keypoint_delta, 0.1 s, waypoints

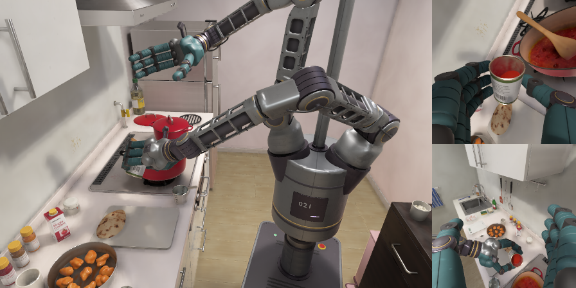R -226 303 1102, -61 23 -76, -78 2 63, 202, tips 0 -119 232, 37 116 235, 0 116 235, -37 116 235. L -338 692 1057, -71 52 48, 70 60 39, 68, tips 0 55 232, 37 -38 234, 0 -41 234, -37 -39 234. Camera 1763, 0 49 87, 100 0 0

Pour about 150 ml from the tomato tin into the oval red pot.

R500500500500500501499500500t500500500i500500500m500500500r500500500 L476497570487496487511505509t500487498i500506499m500507498r500507499
